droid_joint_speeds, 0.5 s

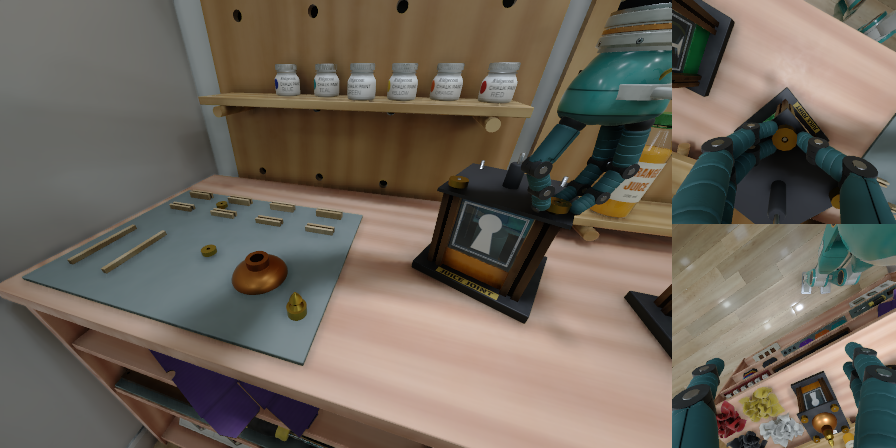R joints 109 108 -72 133 122 -98 -39, 270 -326 386, 0 0 -100, 0 100 0, 126, tips 0 -75 146, 12 74 147, -12 74 147. L joints 90 31 -70 66 -95 88 -167, 556 62 184, 1 -1 -100, -77 64 -1, 19, tips 0 22 145, 12 -15 147, -12 -15 147. Torso joints 480. Base. Head 45 32. Camera 172 63 317, 60 60 -53, 71 -71 0

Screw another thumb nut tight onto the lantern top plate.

[0.00, 0.00, 0.00, 0.00, 0.00, 0.00, 0.00, 0.00, 0.000, 0.000, 0.000, 0.000, 0.000, 0.000, 0.000, 0.000, 0.000, 0.01, -0.01, 0.00, -0.02, 0.00, 0.01, -0.05, 0.72, 0.000, 0.009, 0.001, 0.000, -0.020, 0.001, 0.000, -0.025, -0.001, 0.000, 0.000, 0.000, 0.000, 0.00, 0.00]
